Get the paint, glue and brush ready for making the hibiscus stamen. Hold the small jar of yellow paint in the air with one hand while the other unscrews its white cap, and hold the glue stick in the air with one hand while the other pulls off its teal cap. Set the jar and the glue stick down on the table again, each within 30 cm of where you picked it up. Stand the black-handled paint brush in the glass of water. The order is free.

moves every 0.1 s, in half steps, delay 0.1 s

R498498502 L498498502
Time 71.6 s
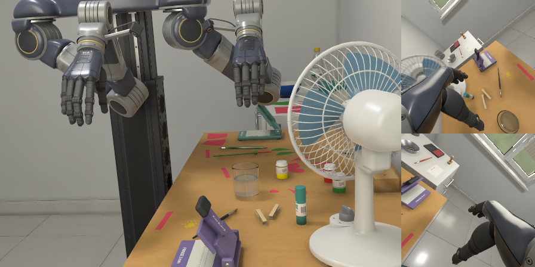C513 R442547518500600500485500401096t515488623i521606624m504606625r487607622l472604602e447550598 L524549546500600500515500599096t515512623i521394624m504394625r487393622l472396602e545554621

Rm500498500
Ri498500500m500481499r500489501l500498501
Ri496500500m500456485r500458494l502476507
Ri495500500m502444462r502436467l506446496
Rm502458456r503448447l507439468
Ri498500500m502482468r502476456l504462454
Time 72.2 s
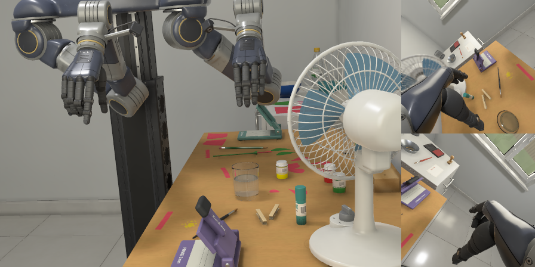C513 R442547518500600500485500401076t515488623i517605624m505553600r488551604l476564606e447550598 L524549546500600500515500599096t515512623i521394624m504394625r487393622l472396602e546553621

Rl502488463
Rm500499494l500500483
Rt500501500i500499500m500500496r500501495l501500494 Lt500499500i500501500m500501500r500501500
R506508501500498498500t500509501i500491501 L505502507498496502500t500491501i500509501m500509500r500509500l500507504
R520518499499496494500t500513501i500488501 L512506512497488506500t500489501i500513501m500512500r500512500l500509505e476514524
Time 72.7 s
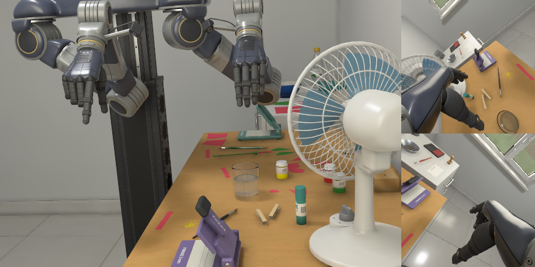C513 R442547518500600500485500401070t515489623i516604624m506544575r490540568l479539560e447550598 L524549546500600500515500599096t515511623i521396625m504394625r487394622l472396602e546553621

R533528497500494490500t500514499i499485495 L521512518496480510500t500486501i500513501m500512500r500512500l501509504e466512543
R541536497498492486500t500512493i500486489 L529516521496476511500t500494500i500505500m500505500r500505500l501504502e456522547
R548544494499490484500t500513486i501486483 L533518524494474513500t500495500i500504500m500505500r500505500l500502501e446524544
R552546493499488484500t500511485i501489488 L534518524494472513500t500494500m500502500l500503501e444520545
R552548493499488484500t501512489i501490494 L534520526494470513500t500482500i500509500m500506500r500503500e441520537
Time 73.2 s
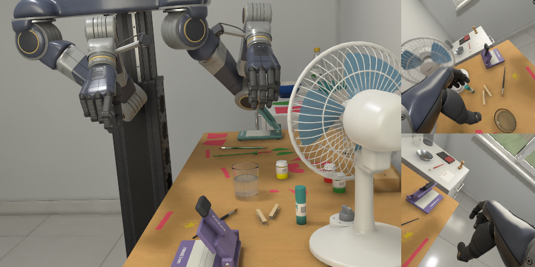C513 R453557516511599500493501400036t515511615i516579611m506544575r490540566l479539559e445554602 L531553550490599495494504600073t515497624i521410625m504408625r488408622l472406607e535558631

R554548493499490482500t502512494i501490498 L534520526494472513500t500494500i500502500m500502500l500502501
R554548493499490482500i500494500 L534518524493472515500t500504500i500498500
R554550493499488484500t500503499i500495500 L534518524495472515500
R552552493500484486500i500497500 L533520524496472513500t500507500
R552552495500480486500 L532520526494470513500
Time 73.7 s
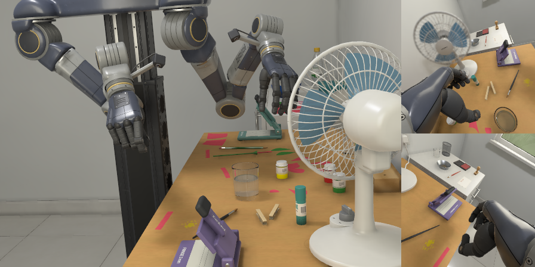C513 R469571513526597502504501400018t517524606i517568608m506544575r490540566l479539559e441559605 L541559556478596485466507594068t515494625i521411626m504411625r488410622l472408608e520565637

R547548496500478488500t500503500 L534518526494470513500
R541546499499478492500t501504500e492508499 L534518526496472513500
R534542502499476494500t500502500i500497499m500500499 L533520524496472513500
R530538503499474496500t501506498i502492497m500500497r500500497l500501498 L533520524494472513500
R526534504498474498500t500501499i500498499m500500499r500500499l500501500 L532522530494472513500
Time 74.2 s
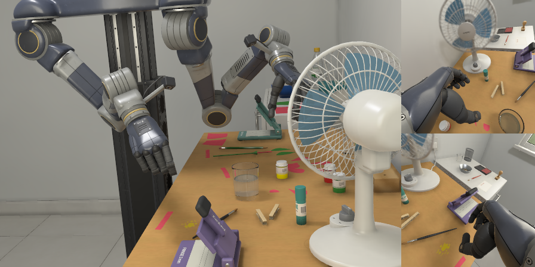C513 R481584513533594509526500403014t517526606i517566608m506544574r490540566l479539559e439562604 L550565562471592473441505581070t515495625i521410626m504411625r488410622l472408608e509571635

R524532504500474500500t500500501i499502501m500500501r500500501l500500501 L531524536493472515500
R524532504500474500500t500498501 L527528545491472515500e460522473
R522532504498474498500r500500501 L525534559489474514500e451524465
R521532506498474498500i500501500 L518542572487478514500
R523532506500474500500 L512544583486482514500
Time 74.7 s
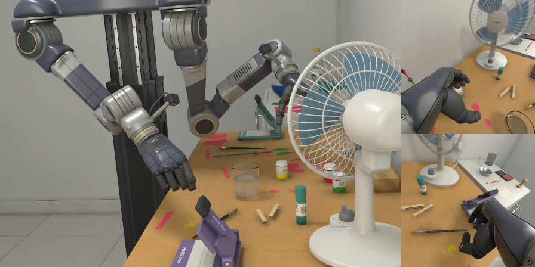C513 R488593514530594517549500413013t517527606i517566608m506544574r490540566l479539560e437563599 L558573573467584457422501563070t515495625i521410626m504411625r488410622l472408608e498576629

R523532506500474500500 L505546588484484511500
R523530506500474500500 L503546588484486510500e470502495
R521528506500476500500 L502544585484488510500e477494514
R520526503498478498500 L500542583484490510500
R518524503498482498500 L500538575486490510500
